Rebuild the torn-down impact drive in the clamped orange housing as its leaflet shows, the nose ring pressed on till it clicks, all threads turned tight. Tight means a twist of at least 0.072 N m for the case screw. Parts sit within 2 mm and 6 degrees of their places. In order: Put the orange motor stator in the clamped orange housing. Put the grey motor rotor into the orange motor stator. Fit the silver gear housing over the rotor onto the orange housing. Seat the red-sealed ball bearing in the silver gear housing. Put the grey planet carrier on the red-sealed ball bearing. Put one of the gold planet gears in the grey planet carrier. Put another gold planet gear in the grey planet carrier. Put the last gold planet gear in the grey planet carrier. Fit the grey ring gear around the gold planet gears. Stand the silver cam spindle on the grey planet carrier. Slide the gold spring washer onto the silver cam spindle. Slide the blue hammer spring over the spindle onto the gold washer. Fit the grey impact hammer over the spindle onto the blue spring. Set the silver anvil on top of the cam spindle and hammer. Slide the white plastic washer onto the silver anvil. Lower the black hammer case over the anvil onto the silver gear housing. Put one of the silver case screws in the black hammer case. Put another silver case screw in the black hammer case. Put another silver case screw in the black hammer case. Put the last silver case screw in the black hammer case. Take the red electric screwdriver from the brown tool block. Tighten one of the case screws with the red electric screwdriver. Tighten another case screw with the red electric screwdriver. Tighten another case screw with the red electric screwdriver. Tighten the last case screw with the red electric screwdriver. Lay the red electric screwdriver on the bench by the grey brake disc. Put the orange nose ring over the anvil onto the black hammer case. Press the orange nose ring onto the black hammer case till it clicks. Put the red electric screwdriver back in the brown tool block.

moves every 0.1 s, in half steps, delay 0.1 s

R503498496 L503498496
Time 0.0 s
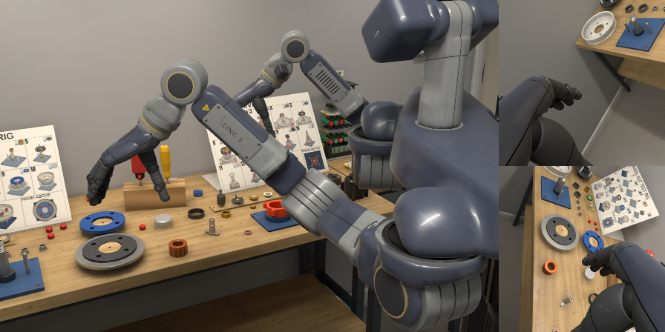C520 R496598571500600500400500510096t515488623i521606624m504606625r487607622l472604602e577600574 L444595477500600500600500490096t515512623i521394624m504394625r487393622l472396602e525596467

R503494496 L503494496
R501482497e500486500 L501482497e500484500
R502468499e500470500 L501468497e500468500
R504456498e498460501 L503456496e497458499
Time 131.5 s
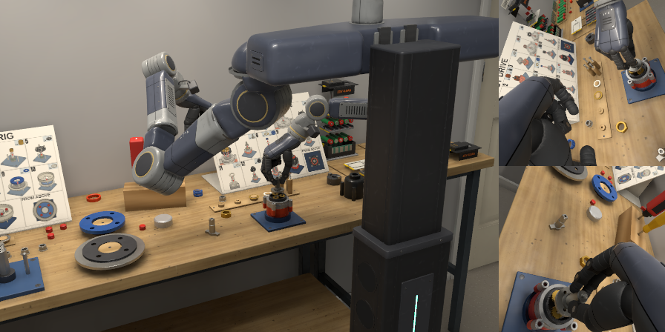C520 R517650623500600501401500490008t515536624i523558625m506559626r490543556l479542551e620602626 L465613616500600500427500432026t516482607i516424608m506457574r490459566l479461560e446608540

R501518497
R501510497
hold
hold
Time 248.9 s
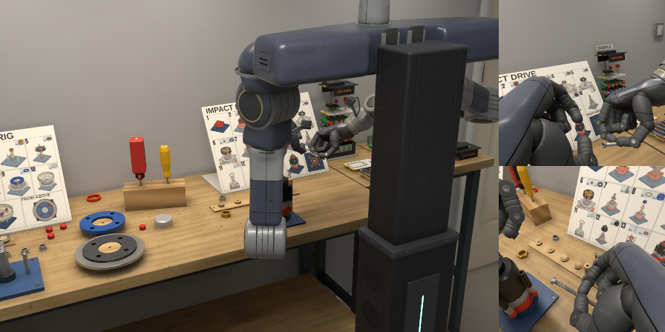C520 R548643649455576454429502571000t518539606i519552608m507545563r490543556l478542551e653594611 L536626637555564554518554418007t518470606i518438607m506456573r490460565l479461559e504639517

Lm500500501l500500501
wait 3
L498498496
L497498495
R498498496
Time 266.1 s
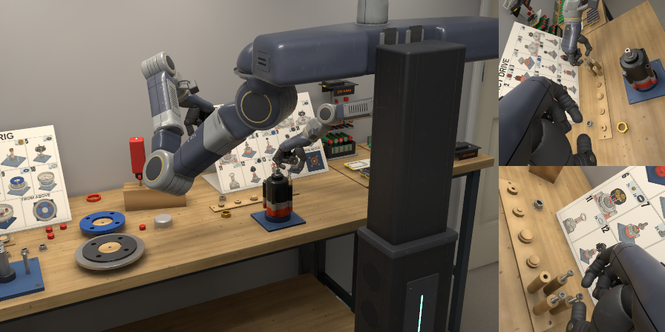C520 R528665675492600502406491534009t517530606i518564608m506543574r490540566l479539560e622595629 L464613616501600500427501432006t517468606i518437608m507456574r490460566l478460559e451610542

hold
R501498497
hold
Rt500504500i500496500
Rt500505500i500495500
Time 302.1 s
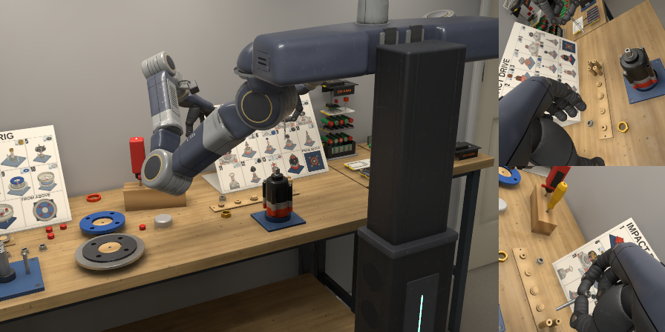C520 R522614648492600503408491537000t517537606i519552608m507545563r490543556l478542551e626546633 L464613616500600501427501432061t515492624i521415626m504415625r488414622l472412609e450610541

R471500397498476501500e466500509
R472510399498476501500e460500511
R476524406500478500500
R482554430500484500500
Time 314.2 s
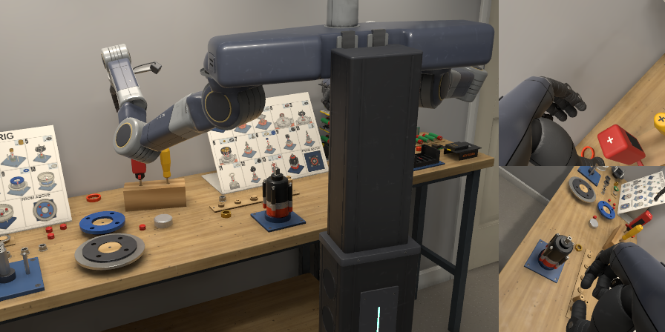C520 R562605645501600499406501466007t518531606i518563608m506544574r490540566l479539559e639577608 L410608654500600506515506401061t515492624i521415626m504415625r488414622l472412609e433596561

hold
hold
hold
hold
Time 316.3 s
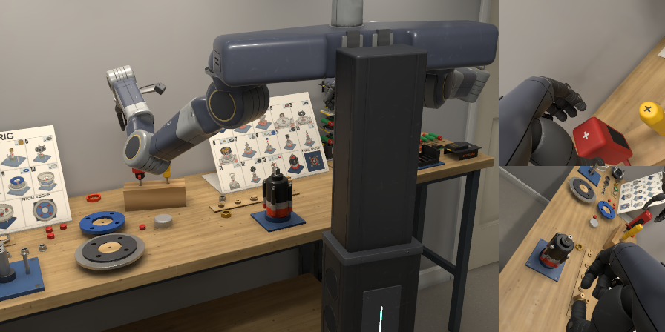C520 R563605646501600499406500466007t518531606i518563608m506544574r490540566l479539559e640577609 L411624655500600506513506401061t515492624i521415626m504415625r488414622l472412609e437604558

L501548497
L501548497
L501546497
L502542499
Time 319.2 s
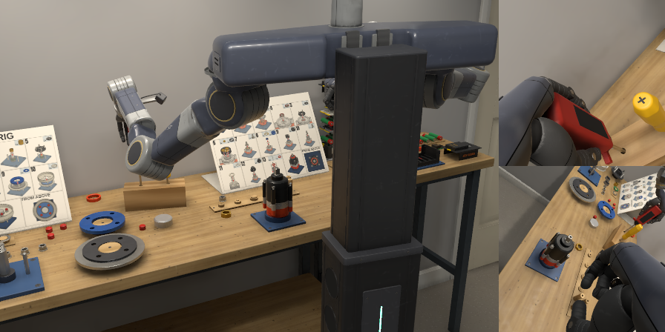C520 R563605645501600499406500466007t518531606i518563608m506544574r490540566l479539559e640577609 L411626655500600506513506401035t516480624i522430625m504430625r488433621l472434609e437604558

L501408497
L504400491
L510402481e479454507
L524430452
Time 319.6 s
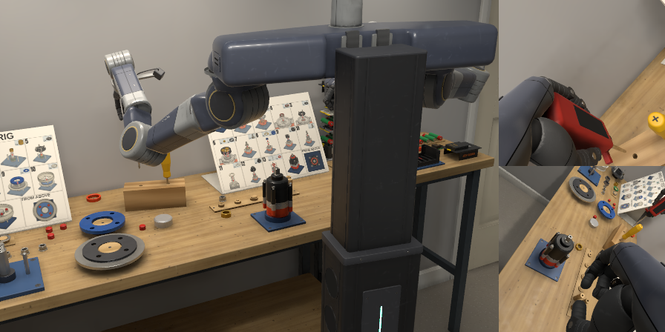C520 R563605646501600499406500466007t518531606i518563608m506544574r490540566l479539559e640577609 L411610654500600506513506401035t516480624i522430625m504430625r488433621l472434609e435597561

L534464422
L543486408
L546494406
L553500409500502500500
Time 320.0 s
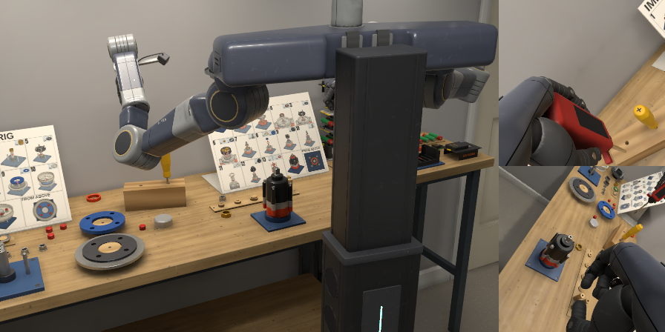C520 R563605645501600499406500466007t518531606i518563608m506544574r490540566l479539559e640577609 L418600640499600506513506401035t516480624i522430625m504430625r488433621l472434609e432600553

L560500414499504498500e509538454
L571500426497506499500
L584500440497508499500
L595500457499512498500
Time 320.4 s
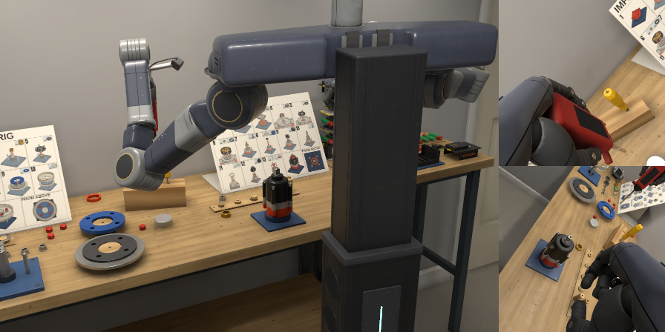C520 R563605645501600499406500466007t518531606i518563608m506544574r490540566l479539559e640577609 L430600622499600507511507401035t516480624i522430625m504430625r488433621l472434609e434609543

L602498474499514498500e515514506
L605498488499514498500e498496505
L605498495500514500500e487482505
L604498498500516500500e488480516
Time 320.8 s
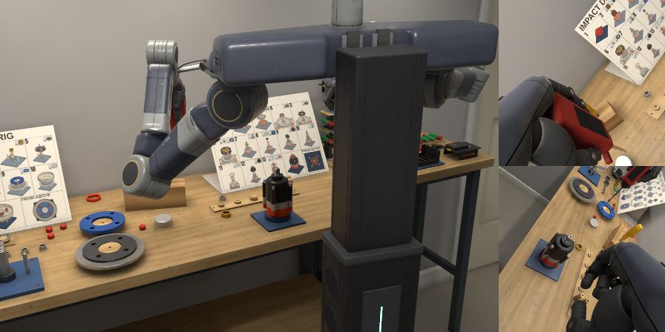C520 R563605646501600499406500466007t518531606i518563608m506544574r490540566l479539559e640577609 L452600615500600506502506400035t516480624i522430625m504430625r488433621l472434609e437612543

L604498498499516498500e496482530
L605496497499516498500e490474535
L604496498500516500500e495472544
L603496496502514499500e509480554
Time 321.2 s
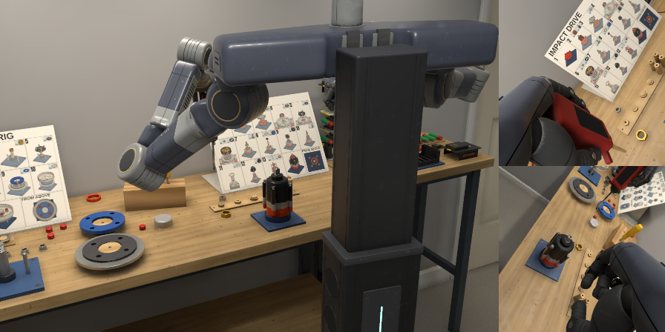C520 R563605646501600499406500466007t518531606i518563608m506544574r490540566l479539559e640577609 L475600615501600506490506401035t516480624i522430625m504430625r488433621l472434609e435607548

L603496496501514497500e522484561
L603498496499516498500t502455481m500518493e529484566
L601500497500516500500e534484566
L589516496502512499500e536498549
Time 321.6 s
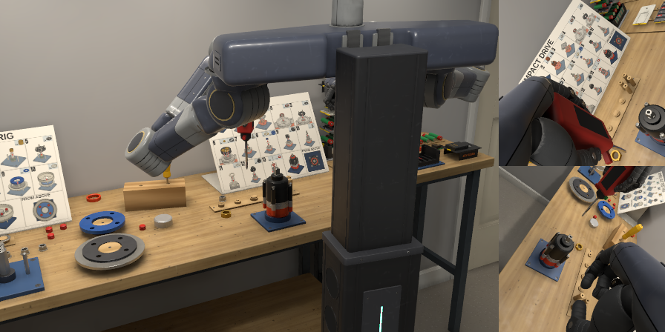C520 R563605646501600499406500466007t518531606i518563608m506544574r490540566l479539559e640577609 L498600615502600506478506403035t516480624i522430625m504430625r488433621l472434609e439603561

L573534496502510499500e531514524
L544544496
L514544497
L498528496
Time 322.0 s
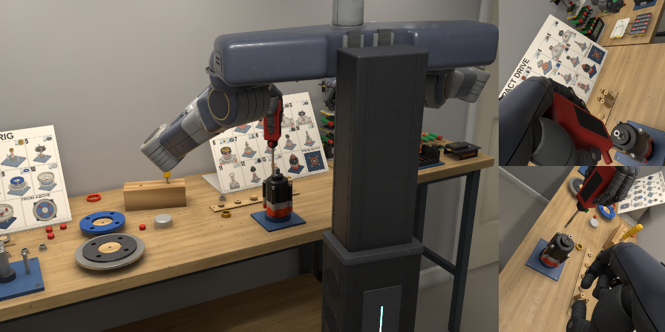C520 R564605646501600499406500466007t518531606i518563608m506544574r490540566l479539559e640577609 L514607615502600506471506404035t516480624i522430625m504430625r488433621l472434609e446605568

L496506497500502500500
hold
L501496497500500500500
hold
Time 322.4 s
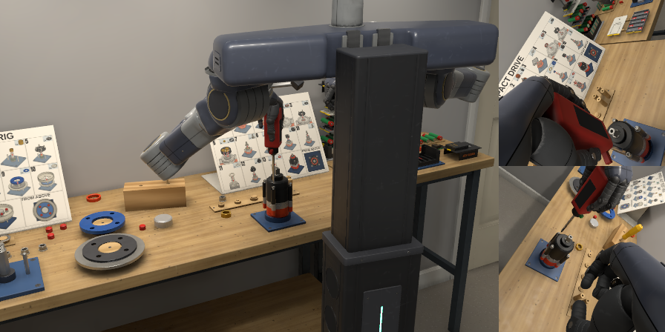C520 R563605646501600499406500466007t518531606i518563608m506544574r490540566l479539559e640577609 L514611615502600506470506405035t516480624i522430625m504430625r488433621l472434609e446608565

L498498496
L497504495
L497510495
L498512496
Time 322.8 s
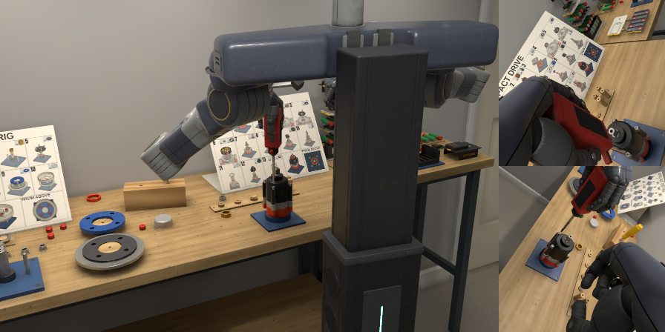C520 R564605646501600499406500466007t518531606i518563608m506544574r490540566l479539559e640577609 L514611614502600506471506405035t516480624i522430625m504430625r488433621l472434609e446609564

L498510496
L501506497
L501506497
L499510498
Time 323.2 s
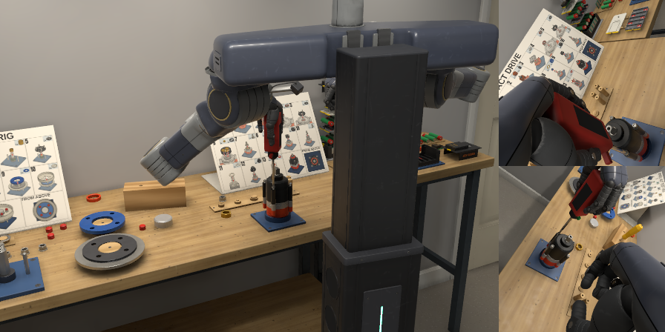C520 R564605646501600499406500466007t518531606i518563608m506544574r490540566l479539559e640577609 L513614614502600506471506405035t516480624i522430625m504430625r488433621l472434609e446610562

L499512498498500501500
hold
L499512498
L499514498
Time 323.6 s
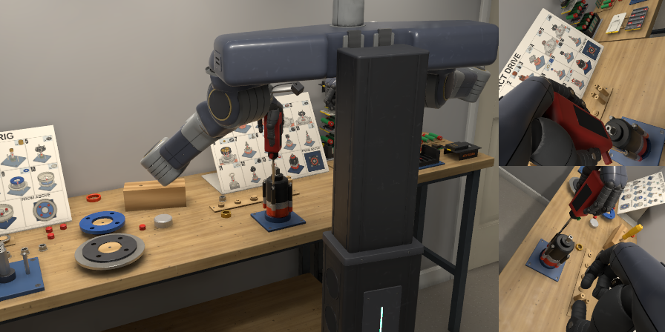C520 R564605645501600499406500466007t518531606i518563608m506544574r490540566l479539559e639577609 L514614614502600506471506405035t516480624i522430625m504430625r488433621l472434609e446611562

hold
Li497526491m501518492r501505499
hold
hold
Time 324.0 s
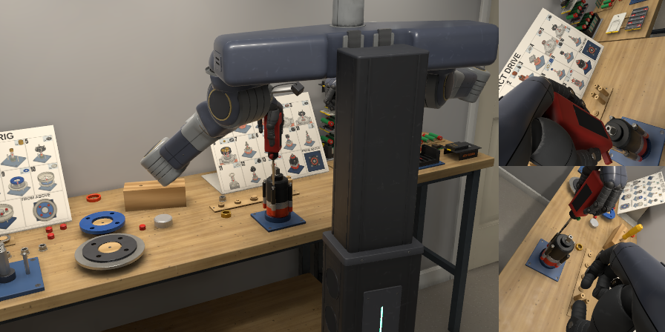C520 R564605645501600499406500466007t518531606i518563608m506544574r490540566l479539559e639577609 L514614614502600506471506405035t516480624i521430625m504430625r488433621l472434609e446611562

hold
L497512499t502455481i501525492
hold
hold
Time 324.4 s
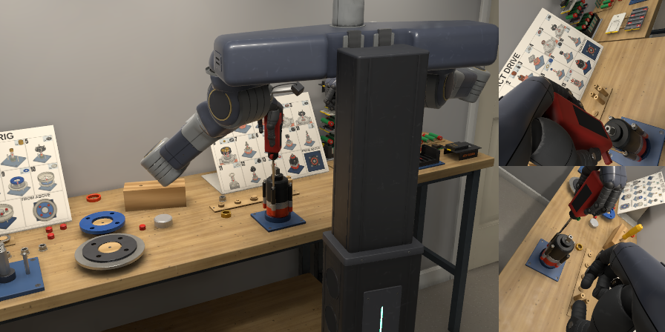C520 R564605645501600499406500466007t518531606i518563608m506544574r490540566l479539559e639577609 L514614614502600506471506405035t516480624i519430625m504430625r488434621l472434609e446611562

L499512498
L499512498500500500500
hold
hold
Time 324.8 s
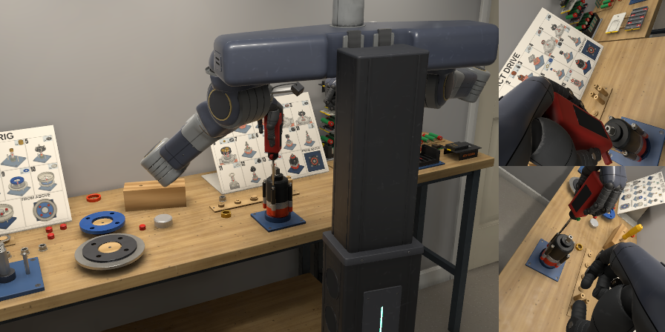C520 R564605645501600499406500466007t518531606i518563608m506544574r490540566l479539559e639577609 L514614614503600506471506405035t516480624i520430625m504430625r488433621l472434609e446611562

L499512498
hold
L499512498t501455481
hold
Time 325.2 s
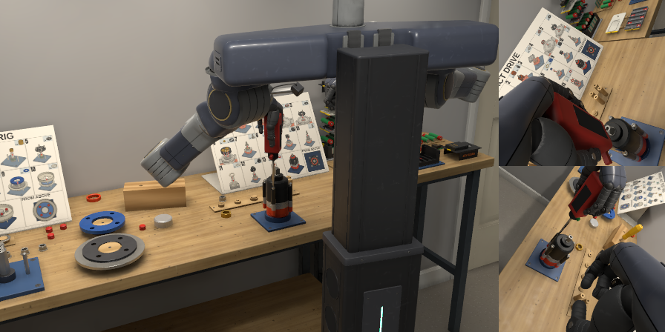C520 R564605645501600499406500466007t518531606i518563608m506544574r490540566l479539559e639577609 L514615614503600506471506405035t516480624i520430625m504430625r488433621l472434609e446611561

hold
hold
hold
hold
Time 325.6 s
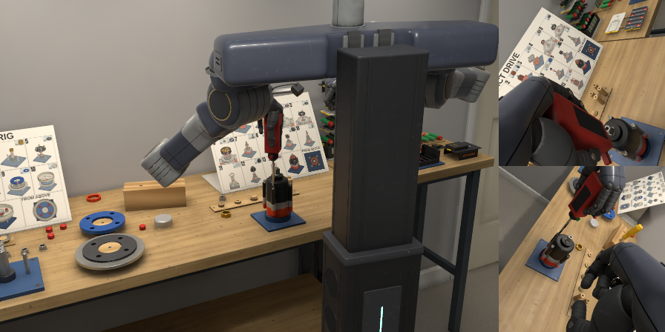C520 R564605645501600499406500466007t518531606i518563608m506544574r490540566l479539559e639577609 L514615614503600506471506405035t515481624i520430625m504430625r488433621l472434609e446611561

hold
hold
hold
hold
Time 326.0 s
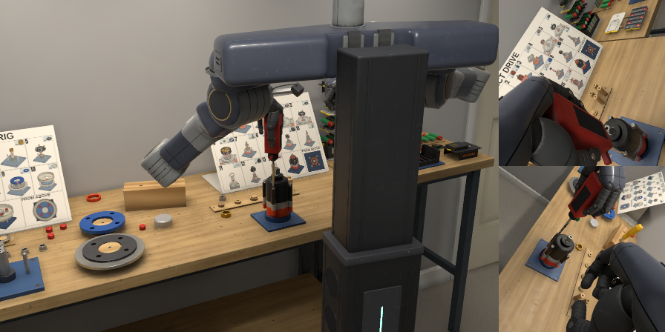C520 R564605645501600499406500466007t518531606i518563608m506544574r490540566l479539559e639577609 L514615614503600506471506405035t515481624i520430625m504430625r488433621l472434609e446611561

hold
Lt496454481i501526491
Lt491454481m501515494r500501500
L504510495
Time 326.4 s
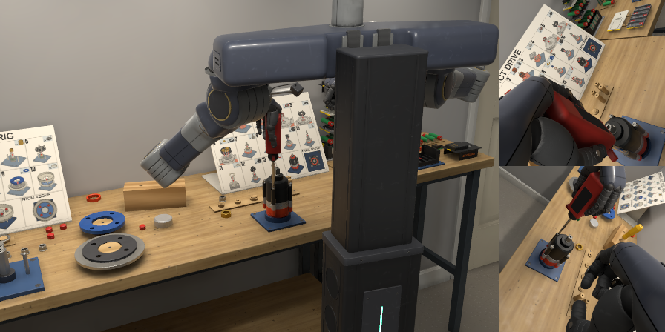C520 R563605645501600499406500466007t518531606i518563608m506544574r490540566l479539559e639577609 L513615614503600505473506404034t523480624i520429625m503433624r488438620l472434609e446611561

Lt489454480
L503508496
L503500496
L503492496t488454480r501501500
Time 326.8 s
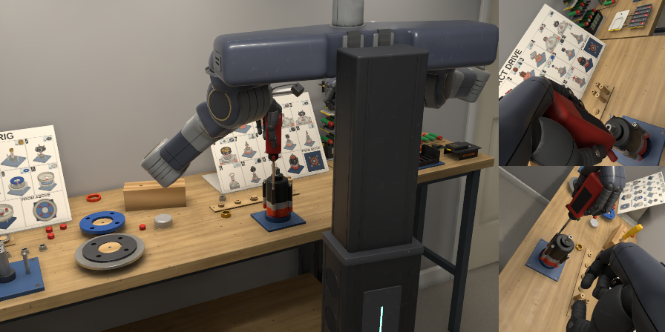C520 R564605645501600499406500466007t518531606i518563608m506544574r490540566l479539559e639577609 L513615614502600506473506404034t523480624i520429625m503433624r488438621l472434609e446611561

L503488496500500500500
L503484496502494499500
L503482496502490499500
L503482496503488501500t500454480m501513495r500504499
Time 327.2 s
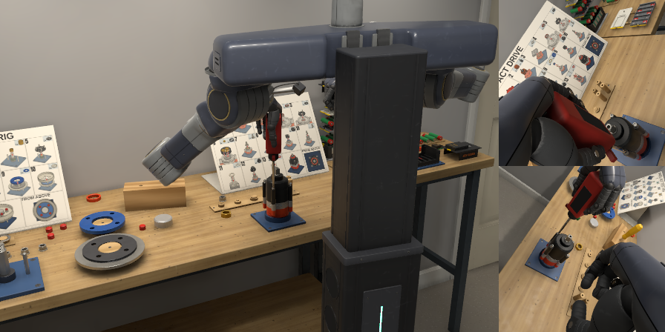C520 R563605646501600499406500466007t518531606i518563608m506544574r490540566l479539559e640577609 L513615614502600505477505403034t521480624i521429625m503432625r488437621l472434609e447611563

L501482497501488502500e501484522
L501482497500488500500e500486521
L500494496498488501500e506492515
L499502498498486501500
